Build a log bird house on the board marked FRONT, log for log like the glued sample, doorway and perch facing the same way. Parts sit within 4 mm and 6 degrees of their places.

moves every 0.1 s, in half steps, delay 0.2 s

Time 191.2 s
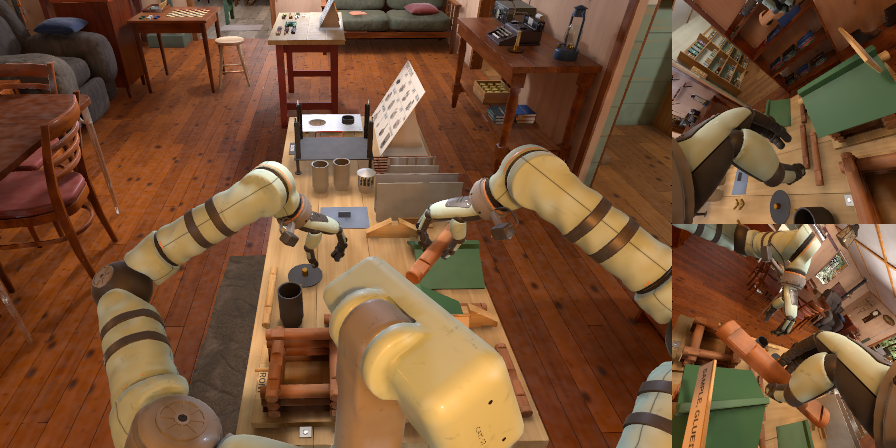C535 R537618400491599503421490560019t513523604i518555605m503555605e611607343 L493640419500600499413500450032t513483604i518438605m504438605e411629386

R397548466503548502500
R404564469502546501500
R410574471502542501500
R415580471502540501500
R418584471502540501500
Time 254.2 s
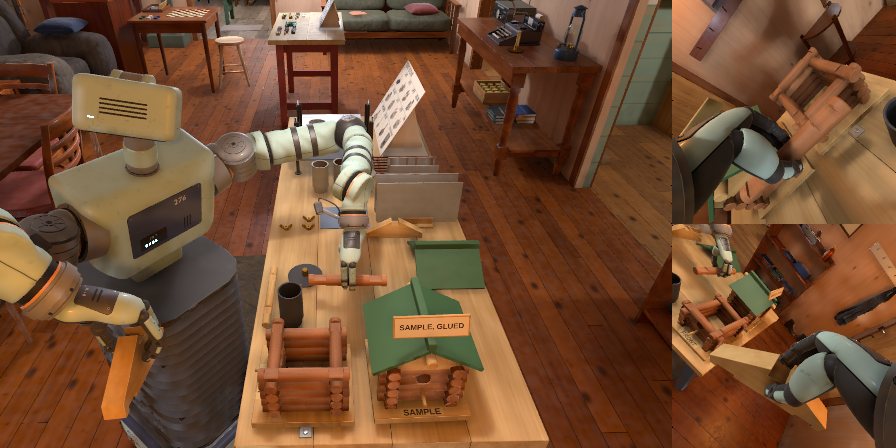C535 R436615344500600500599500512020t513522605i518554605m503554605e355614347 L503666435500600500499500600019t513478604i518446605m504445605e506624531

L436496435t501490498i500508498
L440544440500498500500t501491498i500507498m500502499e506514426
L449572454i500506498
L463578469t501491498
L477568484
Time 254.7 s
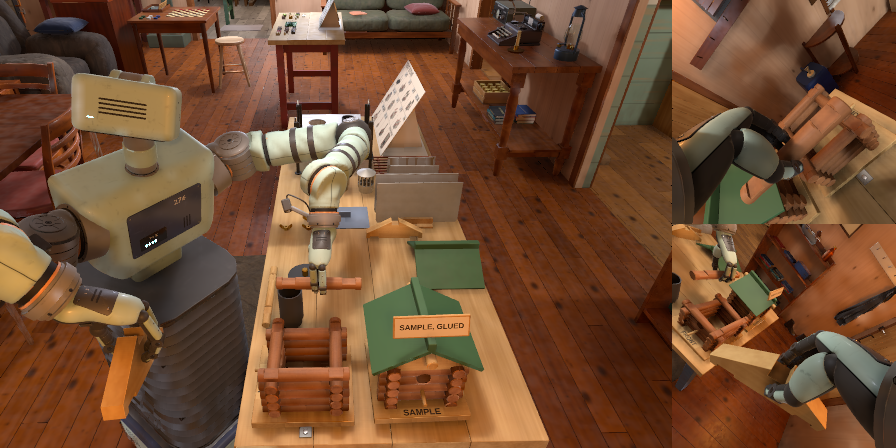C535 R436615344500600500599500512020t513522605i518554605m503554605e355614347 L488659418500600501497499600020t513478604i518446605m503445605e507620513

L489552495
L497532500t501489497i499507498
L498512503m500503499
Lt501488497i500508498
L500498503
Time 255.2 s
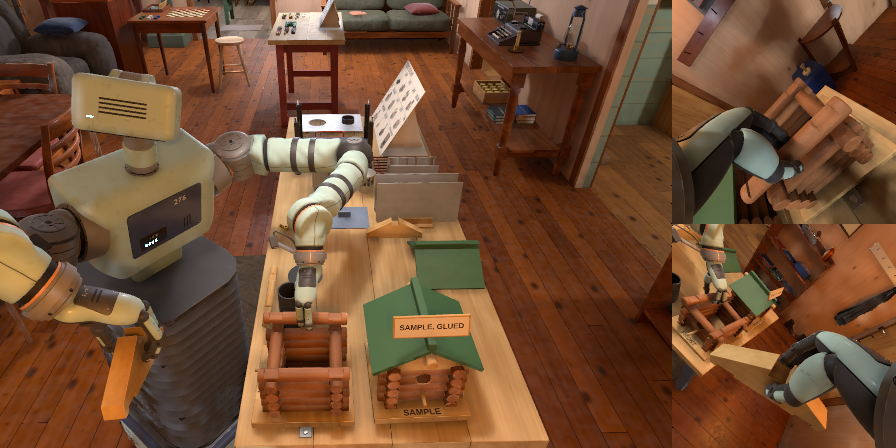C535 R436615344500600500599500512020t513522605i518554605m503554605e355614347 L482675413500600500497500600020t513478604i518446605m503445605e508629506

Lt501488497i500509498
hold
L499500502503500500500
L499502502506500499500
L499504502507500500500t501490498i499507498
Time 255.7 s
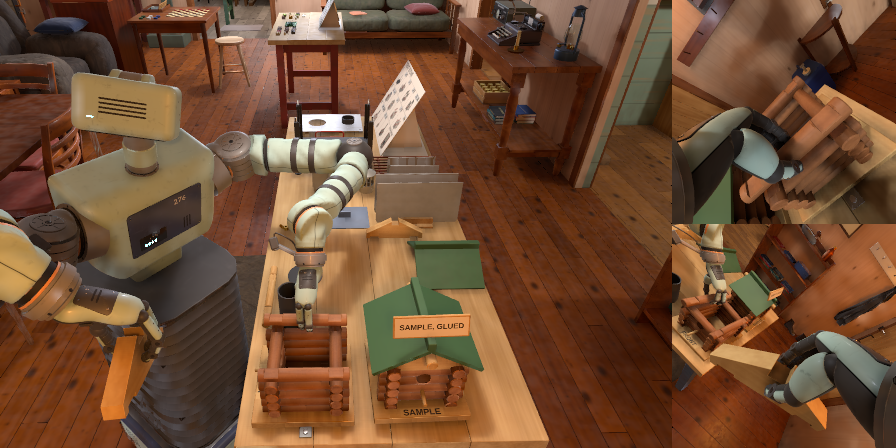C535 R436615344500600500599500512020t513522605i518554605m503554605e355614347 L482676413500600500497500600020t513478604i518446606m503445605e508629506

L499504502508500499500t501491498
L502506501508500499500m500502499
L502508501506500499500t501491498i500506498
L499510502503500500500t501492498
L498510503
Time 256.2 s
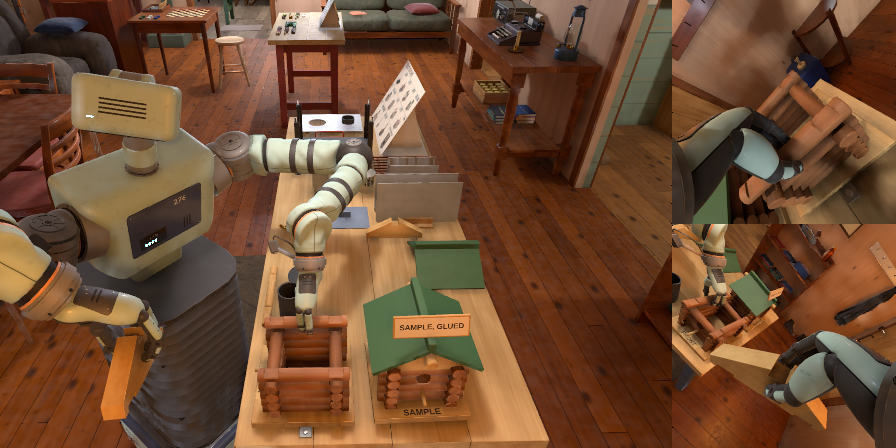C535 R436615344500600500599500512020t513522605i518554605m503554605e355614347 L483678413500600507497493600020t512478604i517446606m503445605e508629503

L498508503t501491498
Lt501489497i500507498m500503499
L500500503t501488497i500508498
Lt501487496i499509497
hold
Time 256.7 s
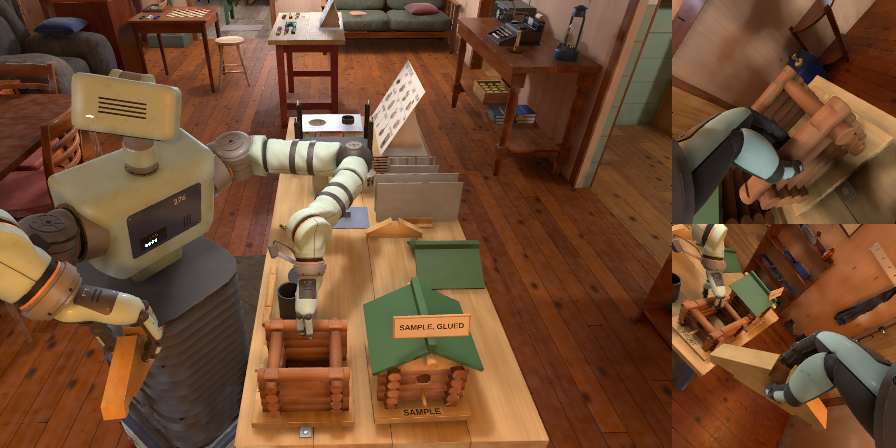C535 R436615344500600500599500512020t513522605i518554605m503554605e355614347 L483680413501600509497491600020t513478604i518446605m503445605e508630502

Lt501487497
Lt501494499i500504499m500502500
L499496502t500500501i501500500m501500500
Lt500501500i501499500m500499500
Lt500501500i500498500m500498500
L500492503t500502499i500497500m499497500
Rt502512497i499494498 L500484503t500503500i500497500m500497500
L501472506t500506500i500492500m500494500
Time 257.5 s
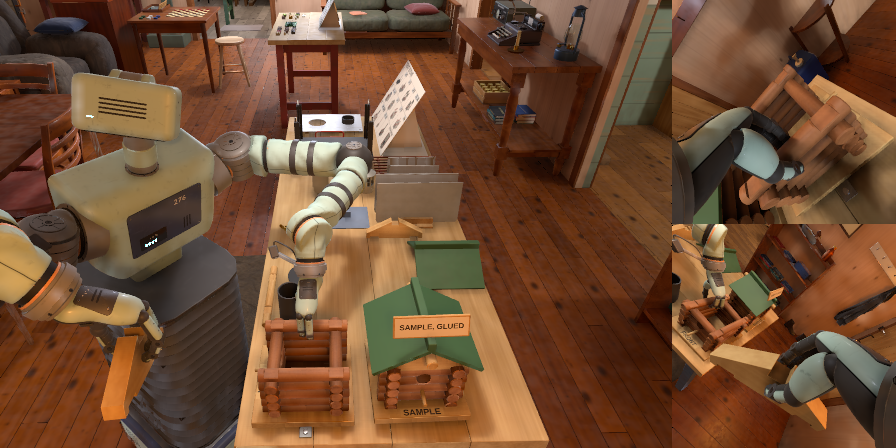C535 R436615344500600500599500512020t513522605i518554605m503554605e355614347 L483681413501600509497491600022t512480604i518445605m503444605e508630502

L501458508t500504500i500494500
L512454528502500501500
Rt501513497i500492498m500495498 L529462563504500501500m500498500
L542480589507500500500
L549498604509500501500
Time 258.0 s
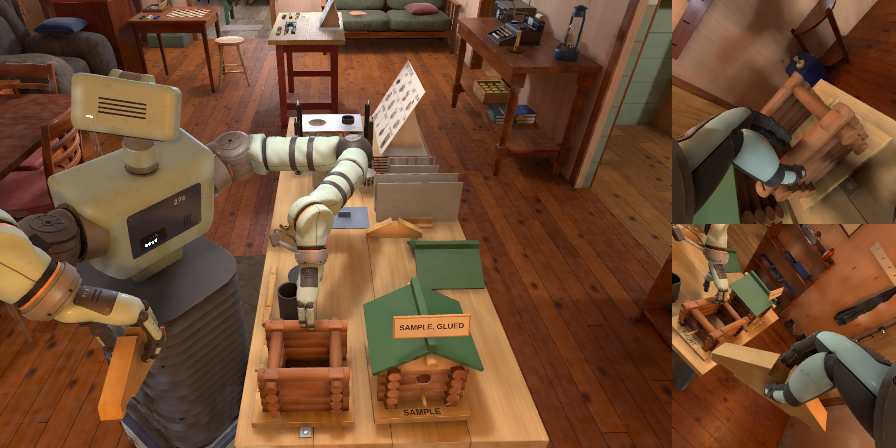C535 R436615344500600500599500512020t513522605i518554605m503554605e355614347 L484673416500600509497491600034t512484604i518437605m503438605e508625505

L553510609509502501500
L553514612509502501500
L553516612510500503500
Rt500512497i499493498 L551516610510500503500
L553516609512500501500
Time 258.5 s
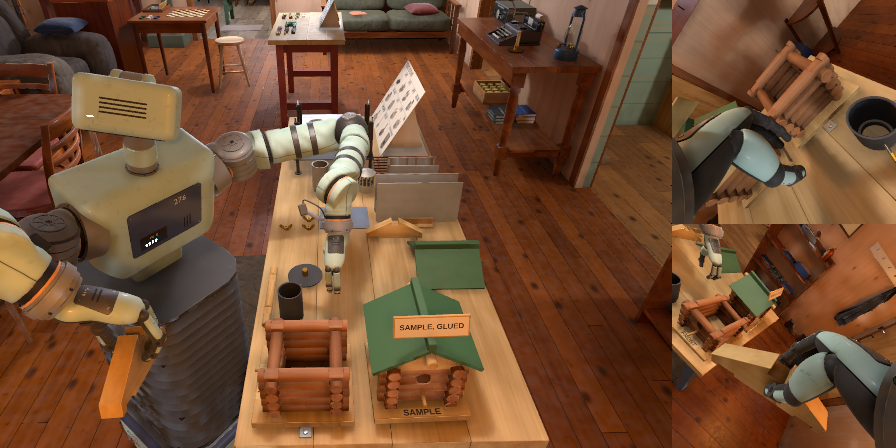C535 R436615344500600500599500512019t513522605i518554605m503554605e355614347 L497673443500599515498485599035t512484604i518437605m503437605e505622532

L553516609510500500500
Rt500511497i500494498 L551516610510500500500
Rm501496498 L551516610512500501500
L553516609510500503500
Rt500512497 L553516609509500501500
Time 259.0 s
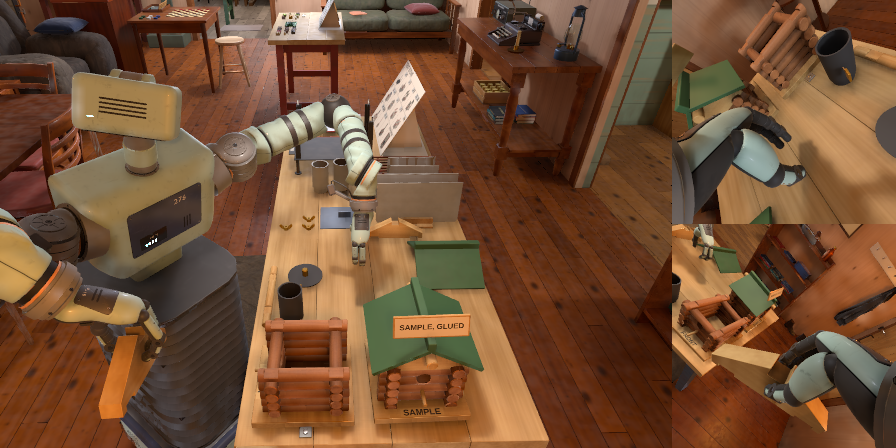C535 R436615344500600500599500512019t513522605i518554605m503554605e355614347 L512677472499597523498477597035t512484604i518437605m503437605e494618555

Rt500514496i499492498m500495498 L553516609510500500500
Rt501515496m500494498 L551514608510500500500
Ri499491498 L551514608510502500500
L550514609510502500500
L547516602510500500500
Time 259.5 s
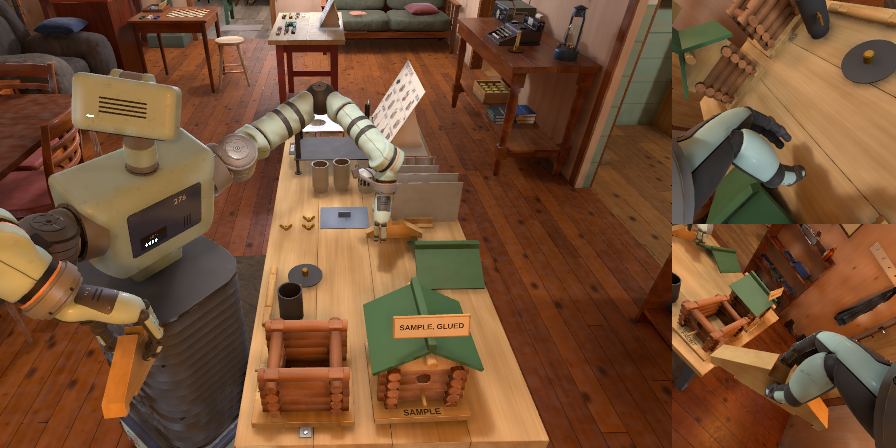C535 R436615344500600500599500512019t512522604i518554605m503554605e355614347 L527682502498595531498469595035t512484604i518437605m503437605e484613564

Rt501513496i500492497m500495498 L543516592509500501500
Rt501512497i500493498 L534516573507500500500
Rt501511497 L523516551
Rt501512497 L512510528
L503502510503500500500
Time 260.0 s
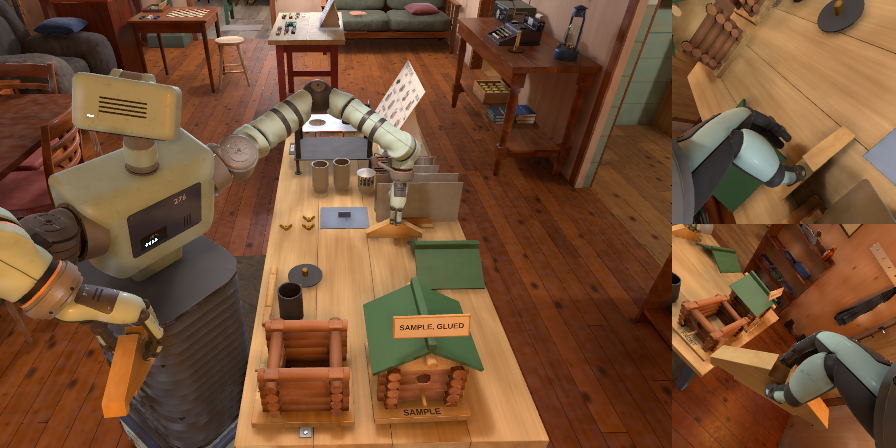C535 R436615344500600500599500512019t512522604i518554605m503554605e355614347 L539687528497593537499463593035t512484604i518437605m503437605e483613566

hold
hold
hold
hold
L496508499500500497500
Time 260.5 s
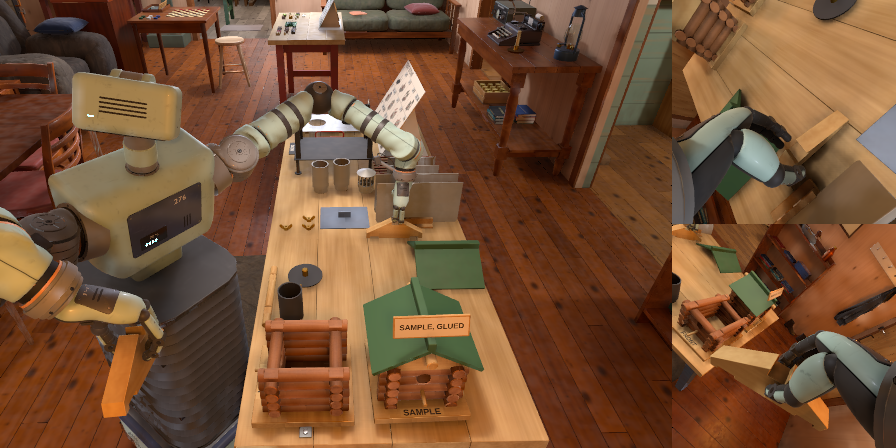C535 R436615344500600500599500512020t512522604i518554605m503554605e355614347 L541689532497592539499461592035t512484604i518437605m503437605e483613565

L494520498
L496528499
L497534500
L497532500
L497526500
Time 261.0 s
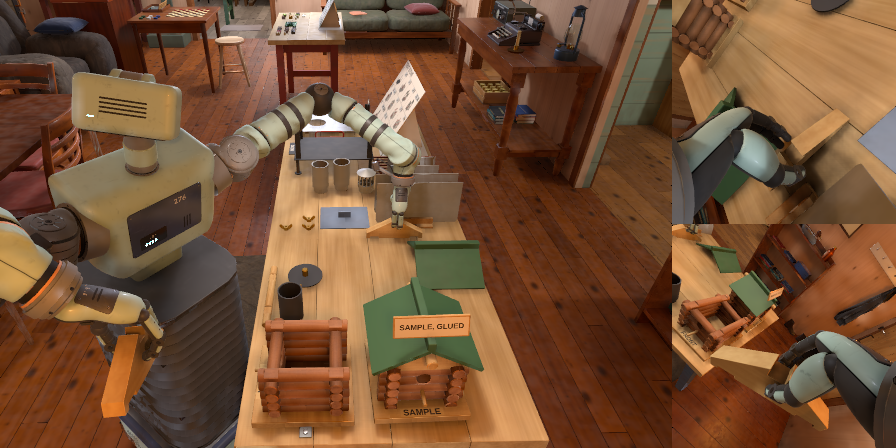C535 R436615344500600500599500512020t512522604i518554605m503554605e355614347 L541694531498592539499461592035t512484604i518437605m503437605e484614565

L497518500
L498508499
L500502500
hold
L497496500
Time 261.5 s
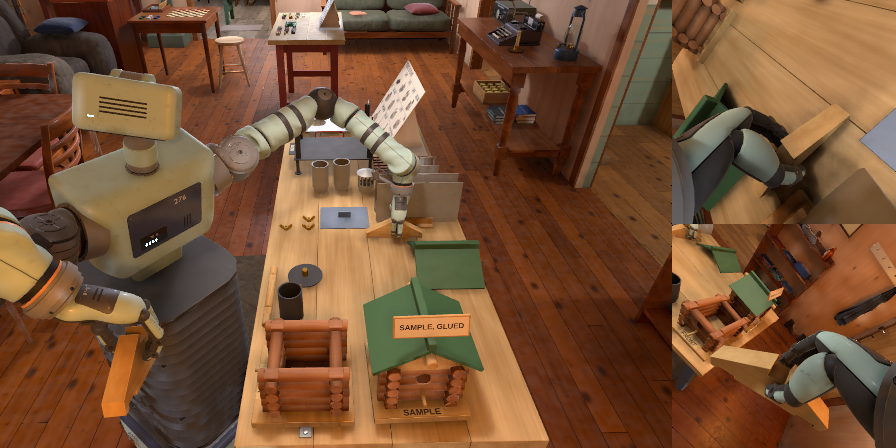C535 R436615344500600500599500512020t512522604i518554605m503554605e355614347 L541700531498592539499461592035t512484604i518437605m503437605e486617564

hold
Lt500498500i500503500m500502500
L497498500t500495500i500505500m500505500
Li500505500
Li500506500m500505500
Lt500497500i500505500m500505500
Lt500502500i500501500m500505500
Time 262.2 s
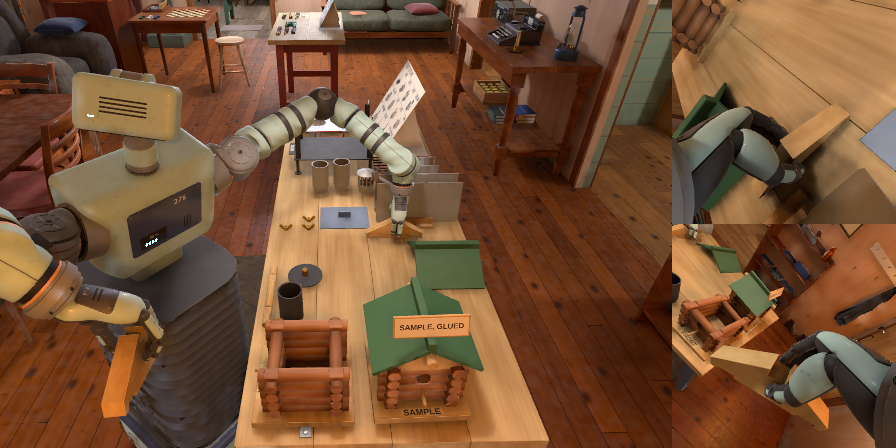C535 R436615344500600500599500512020t512522604i518554605m503554605e355614347 L541701531498592539499461592028t512481604i518441606m503440605e486617564

Lt501493499i499505499m500501500
Lt502485496i499509497m500502498
Lt502477493i499514495m501504497
Lt502480494m501506497
Li500515495m500507498
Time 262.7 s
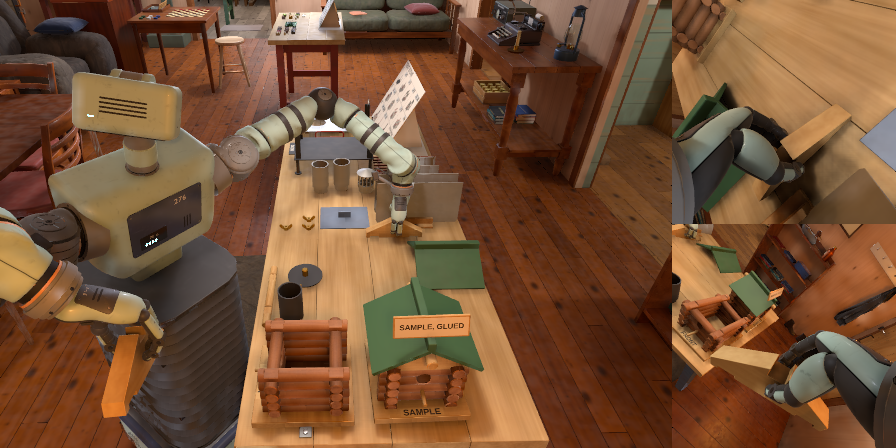C535 R436615344500600500599500512020t512522604i518554605m503554605e355614347 L541701531498592539499461592023t513479604i518444605m503443605e486617564

Rt502511497m500496499
Lt502481494
hold
L497494500
L497474498500498500500
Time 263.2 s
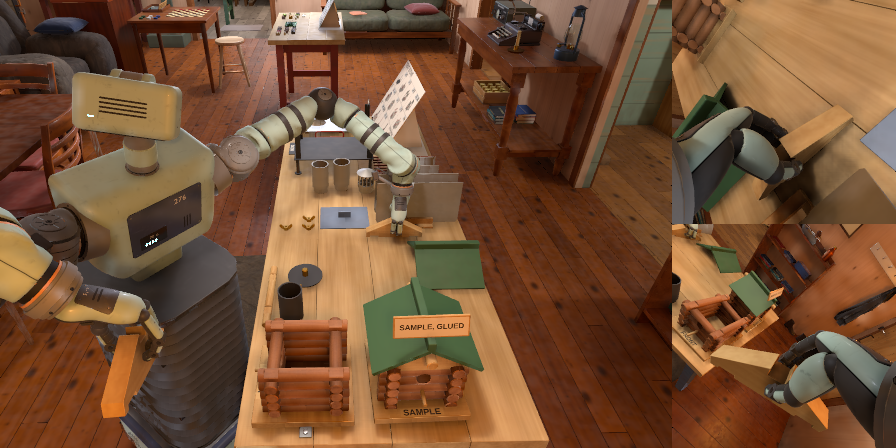C535 R436615344500600500599500512020t513522604i518554605m503554605e355614347 L541701531498592539499461592021t513478604i519445605m503444604e486617564

L495448489500496500500
L486430461500486500500
L476424431500476500500
L470430407500468500500
L467440395500464500500
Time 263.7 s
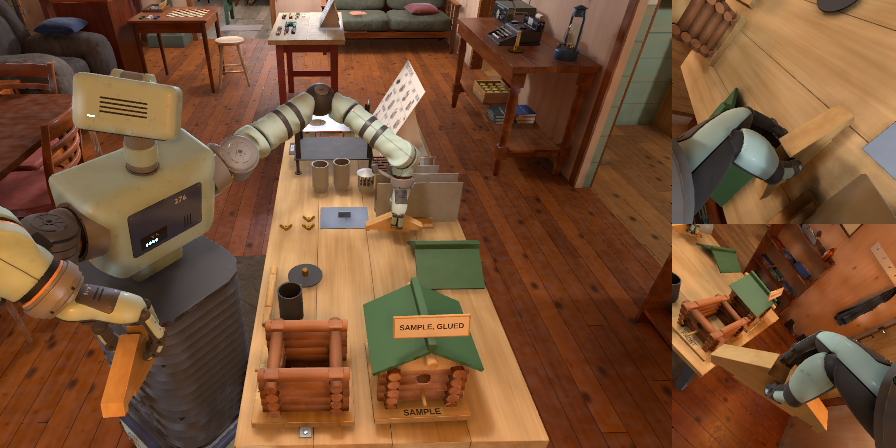C535 R436615345500600500599500512020t513522604i518554605m503554605e355614347 L539692527496592539494461592020t512478604i519445605m503444605e484614565

L466446390500462500500
L464448388499460502500
L464448388497460500500
Rt500512498 L462450387498460499500
L462454387500460500500
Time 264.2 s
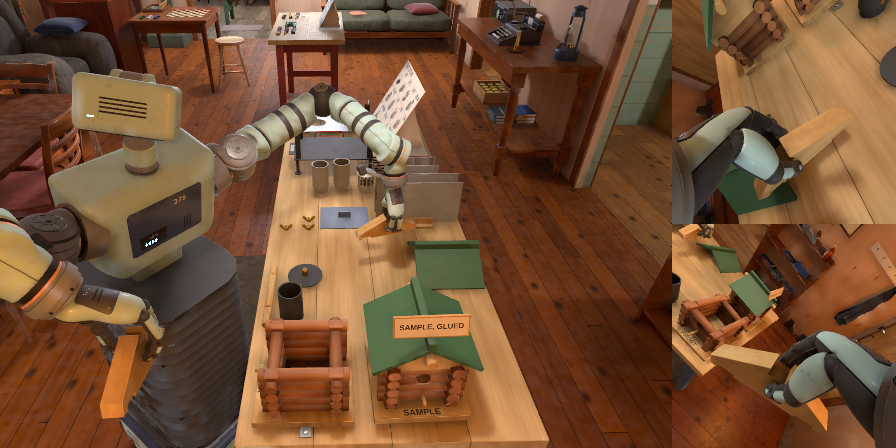C535 R436615344500600500599500512020t513522604i518554605m503554605e355614347 L530676499484592536464461585020t512478604i519445605m503444605e487614562

L464456386499458502500e551512421
Rt501511497 L462458384497458500500e551502408
Rt501509498i500494499 L461460386498460499500e543494398
Rt500507498i500496499m500497499 L461464386498460499500
Rt500506499 L462466384497458500500
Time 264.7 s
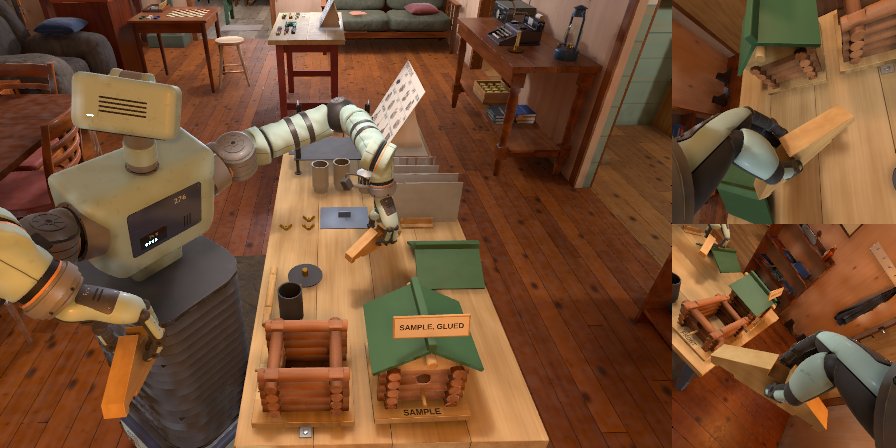C535 R436615344500600500599500512020t513522605i518554605m503554605e355614347 L520664467472592527435461565020t512478604i519445605m503444605e500618543

Rt500505499i499497499m500498499 L460470383497458500500
L460474383498458499500
L459476385498458499500
Rt500507499 L459478385498458499500
Rt500508498i500496498 L462486384498456499500
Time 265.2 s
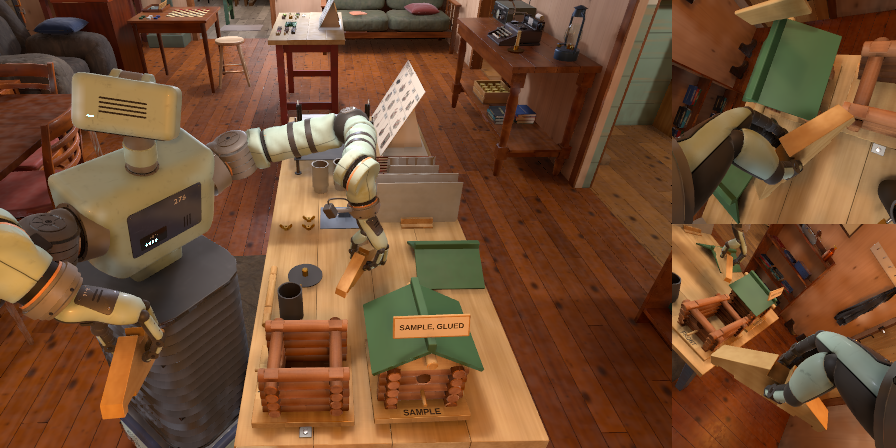C535 R436615344500600500599500512021t513521605i518554606m503554605e355614347 L510656434464592515415461536020t512478604i519445605m503444605e506612512

L464498388497458500500
L469528409497466500500
Rt501510498i500494499m500496499 L478558438498476499500
Rt501514496i500491498m501494498 L489562470497488500500
Rt501516495i500489497 L497548493497496500500
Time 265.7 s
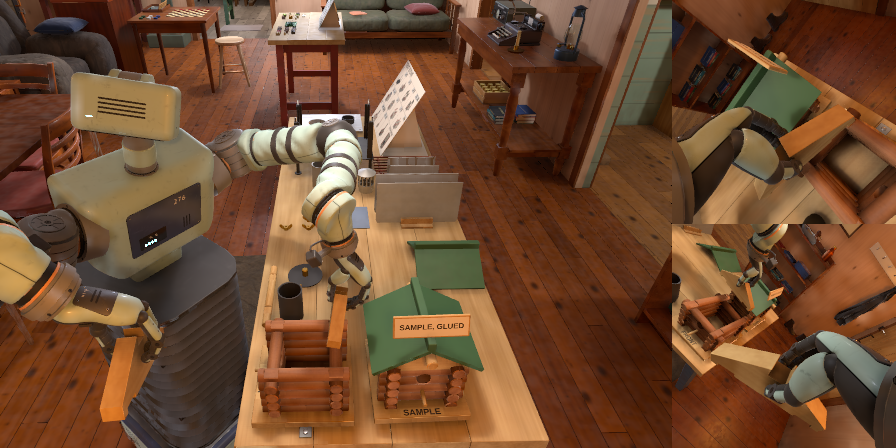C535 R436615344500600500599500512020t512522605i518554605m503555605e355614347 L500656403461592501408461502020t512478604i519445605m503444605e496607479

Rt501515496i500490497 L500526503
Rt501514496i499491497
Rt501512497i499492498 L499498504
Rm500495498
Rt501511497i500493498
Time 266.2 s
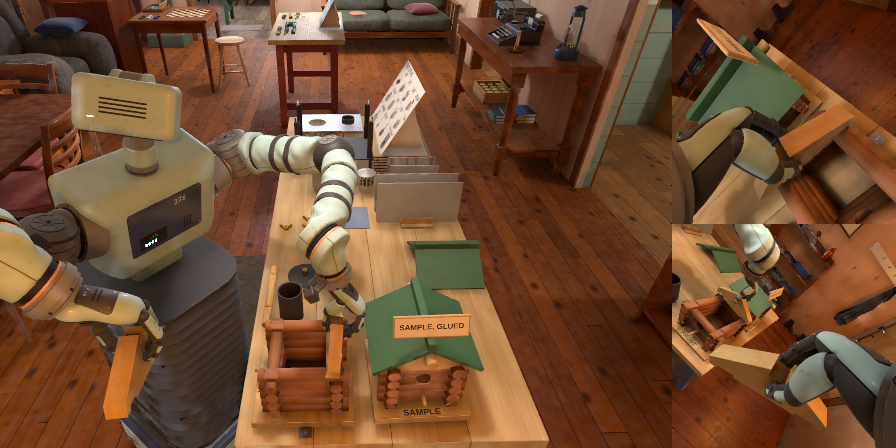C535 R436615344500600500599500512019t512522604i518554605m504554605e355614347 L498666399461592498408461497020t512478604i519445605m503444605e495613474

hold
Rt501510498m500496499 L501496506
Ri499494498 L501496506
L501498506
hold
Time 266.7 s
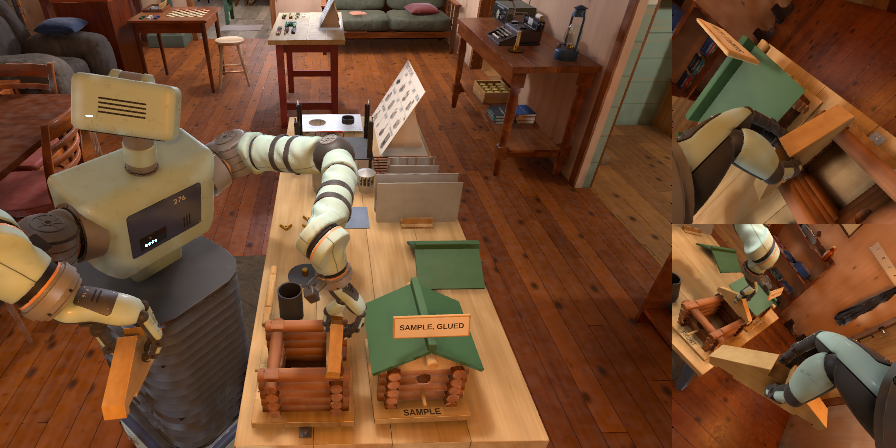C535 R436615344500600500599500512020t512522604i518554605m504554605e355614347 L499666399461592498408461497020t512478604i519445605m503444605e496613475

hold
Rt501510498
Ri500495499 L498496503498498499500
Rt501509498 L498494503501498496500
L499494502500500493500
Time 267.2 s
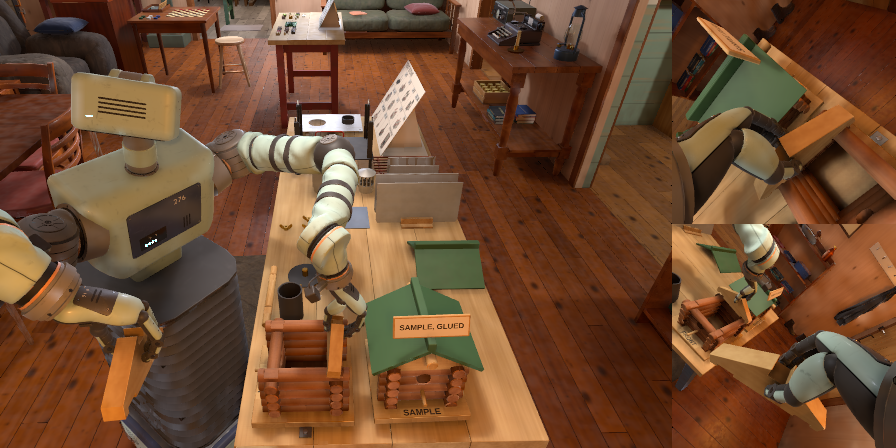C535 R436615344500600500599500512020t512521605i518554605m504554606e355614347 L499667399462592497408462497020t512478604i519445605m503444605e496613475

L499494502501500491500
Rt501508498 L498496503501498491500
Ri500496499m500497499 L498496503501498491500
Rt501507499 L499494502501500491500
L497494500503500490500
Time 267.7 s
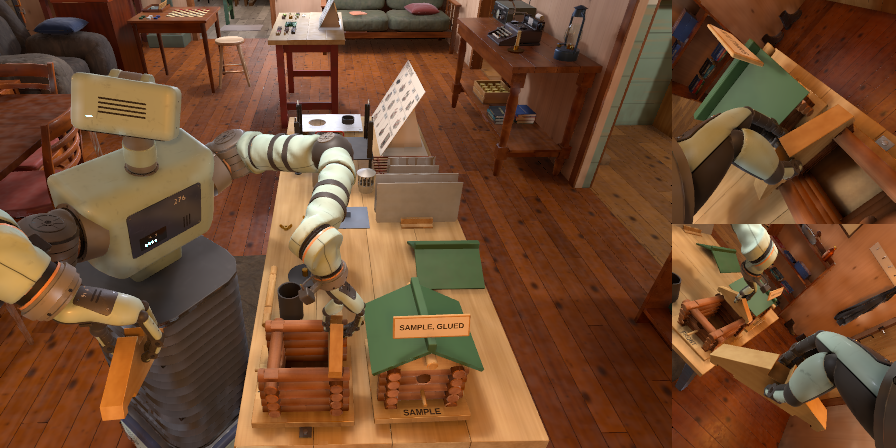C535 R436615344500600500599500512020t513521605i518554605m504554606e355614347 L499666399468595498405468495020t512478604i519445605m503444605e495612474

L496500502501498491500
L498508503502498494500
Rt500507498 L499512502501500496500
Rt500506498i500497499m500498499 L499516502
Rt500505499 L499516504
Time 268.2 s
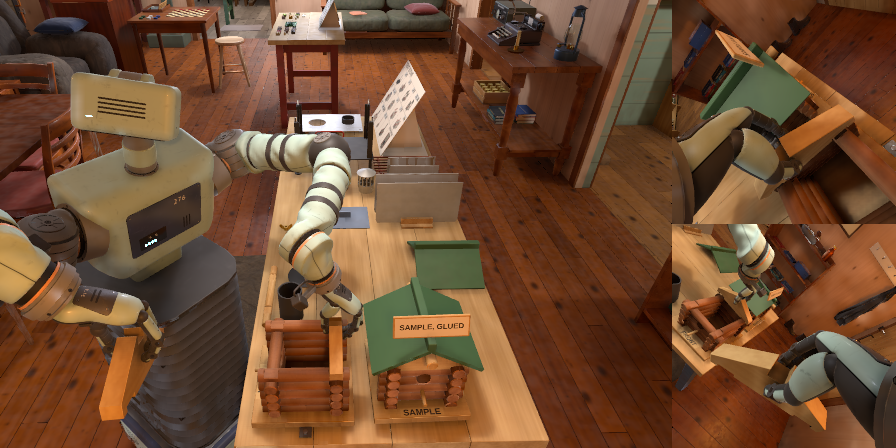C535 R436615344500600500599500512020t513521605i518554605m504554606e355614347 L498668398475597500403475494020t512478604i519445605m503444605e493611472

Rt500506499 L499510504
Rt500510498i499495499m500496499 L500504503
Rt501513497i499493498
Rt501512497
Rm500495498
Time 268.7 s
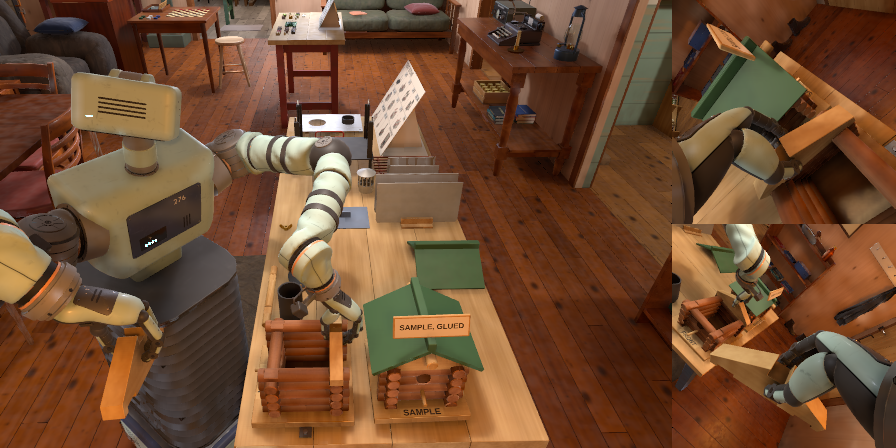C535 R436615344500600500599500512020t513521605i518554605m503554606e355614347 L499671398476597500403476494020t512478604i519445605m503444605e494613472

Rt501510498
Rt501509498i500494498m500496498
hold
Rt500509498i500495499 L498496503
hold
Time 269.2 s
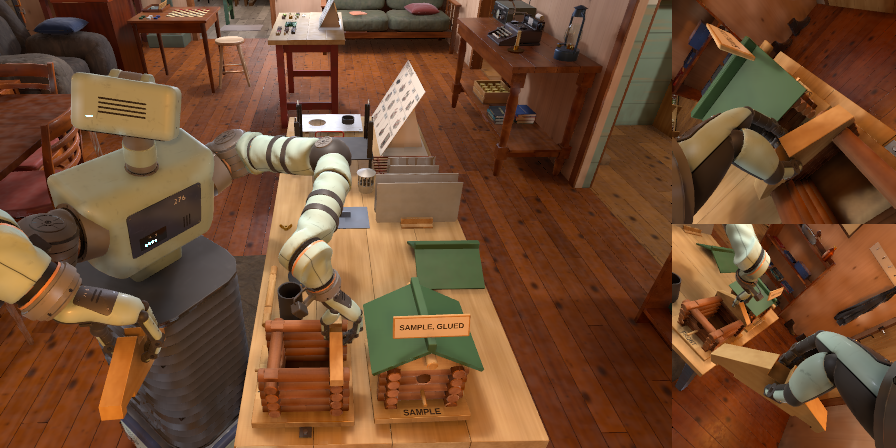C535 R436615344500600500599500512020t513522605i518554605m503554605e355614347 L499671398476597500403476494020t512478604i519445605m503444605e494613472

Rt500510498i500494499 L498496503
hold
hold
R507508517503500500500t500508498i499496498m500497499 Lt503485496i498510497m501505498
R518522533504502501500t500507499i499496499 Lt501495499i499503499m500502499
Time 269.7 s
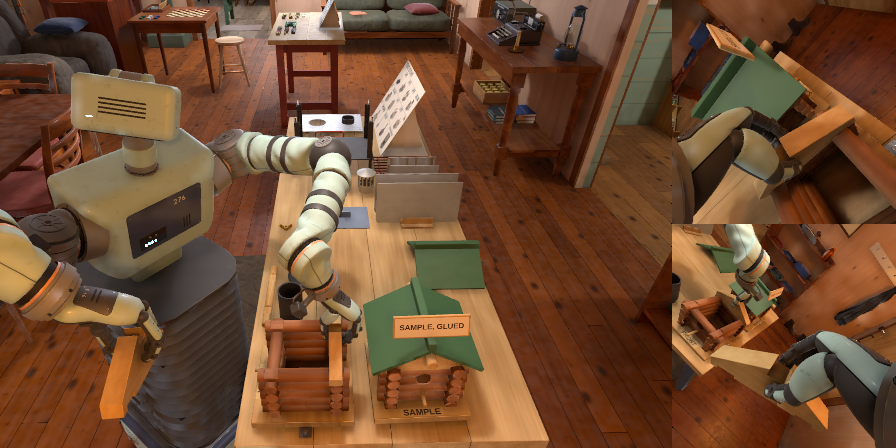C535 R436615344500600500599500512020t513521605i518554606m503554605e355614347 L498671398476597500403476494020t512478604i519445605m503444605e494613472

R528538550509502501500t500506499i499497499 L499494504t500501500i500499500m500499500
R537554566512502501500t500507498i500496499 Lt500501500i501499500
R544562573514504500500t501508498 L500496503t500502500i501499500m500498500
R546566577516504502500t500507498 L499496502t500502500i501498500m500497500
R546568580516504502500t501509498i500495499 L499490502t500506500i500493500m500494500
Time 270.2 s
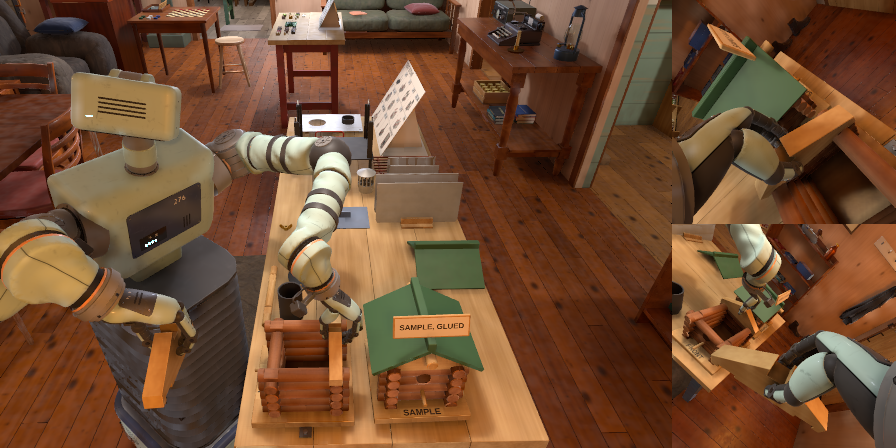C535 R443626356499600508599500511020t513521605i518554605m503554605e357618346 L498671398476597500403476494024t512479604i519443605m503443605e494612472

R546568580514504500500t501511498i500494499m500496499 L498478503t500506500m500494500
R546568580514504500500t501512497i500493498 L499462504
R548566581516502502500 L500448510498502499500i499498500
R548568581516502502500t500509498i499494498 L508430533496516495500i499499500e514476535
R546568580514504500500t500508499i499495499 L517416556496532492500e529474573
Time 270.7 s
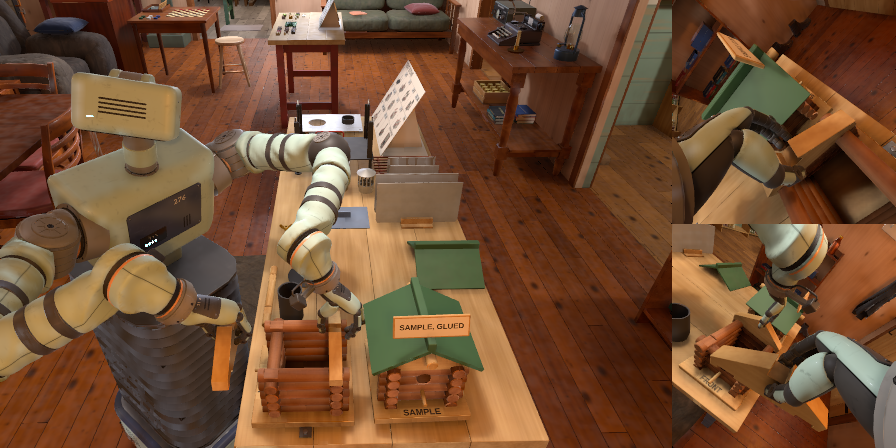C535 R456645377498598522600501507020t513522605i518554606m503554606e367627345 L498665399476597500403476495037t512485604i519436605m503436605e493610472

R539562572513504499500m500497499 L523420578496544492500e537480596
R533554560510502500500t501508499i500496499 L528430589495550489500e539494611
R524542542507502500500t501507498 L528438591494552488500
R514530525506502499500t500505498i500497499m500498499 L527440593495552489500
R503518512t500504499i500498499 L527442593497552488500
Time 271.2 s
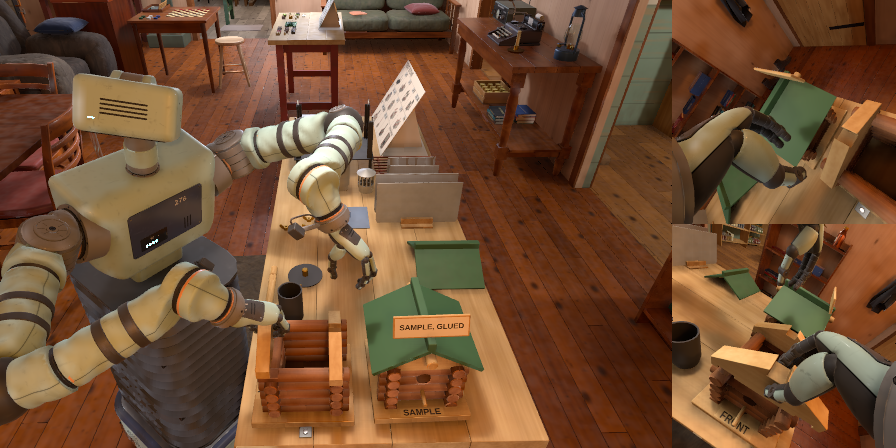C535 R467662396497594533600501505020t512521605i518554606m503554606e380639347 L504646416485599501406485530038t512486604i518436605m503436605e501604494

L529442590497552488500
Rt500508498i500496499 L527446583495548489500
Rt501512497i500494498m501496499 L523452575496542492500
Rt501513497 L517464556497534493500
Ri499493498 L510476537499522494500
